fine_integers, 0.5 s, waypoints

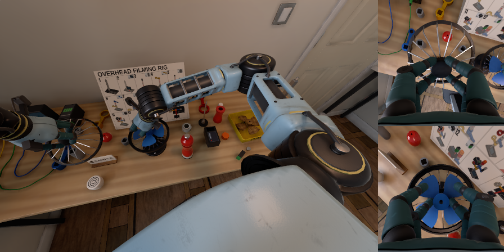R 472 -38 957, 42 20 -89, 44 -90 0, 46, tips 18 -31 131, 19 31 131, -19 22 134, -19 -22 134. L 497 197 1038, 37 -3 -93, -10 -100 0, 13, tips 20 14 129, 19 -15 130, -19 -16 130, -19 16 130. Base. Head -31 54. Camera 116 -37 1390, 50 -30 -81, -52 -85 0
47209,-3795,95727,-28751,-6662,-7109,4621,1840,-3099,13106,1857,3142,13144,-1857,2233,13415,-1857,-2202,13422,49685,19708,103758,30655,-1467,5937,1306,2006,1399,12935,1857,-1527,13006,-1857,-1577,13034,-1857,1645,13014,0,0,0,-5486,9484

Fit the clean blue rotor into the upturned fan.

47132,-3818,94247,-28759,-6658,-7102,4591,1839,-3164,13104,1857,3143,13140,-1857,1011,13121,-1857,-981,13125,49674,19687,103784,30655,-1466,5940,0,1805,-738,11884,1857,1853,10911,-1857,1906,10840,-1857,-1840,10918,-2,-19,-1,-5480,9485
